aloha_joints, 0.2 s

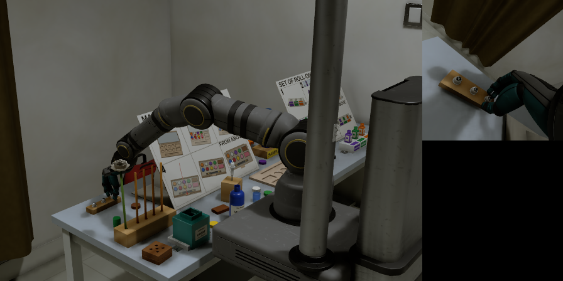R joints -15 71 -16 59 2 16 23, 684 54 28, 0 0 -100, 98 -18 0, 19, tips 13 23 104, 18 55 105, 3 55 105. Torso joints 563. Base. Camera -502 972 739, 61 -71 -34, -76 -65 0
[-0.268, 1.237, -0.285, 1.030, 0.041, 0.285, 0.399, 0.24, 0.013, 0.023, 0.104, 0.018, 0.055, 0.105, 0.003, 0.055, 0.105, 0.563, 0.000, 0.000, 0.000]

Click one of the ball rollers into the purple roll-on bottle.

[-0.264, 1.239, -0.280, 1.027, 0.042, 0.287, 0.396, 0.13, 0.013, 0.028, 0.104, 0.018, 0.051, 0.105, 0.003, 0.050, 0.105, 0.563, 0.000, 0.000, 0.000]
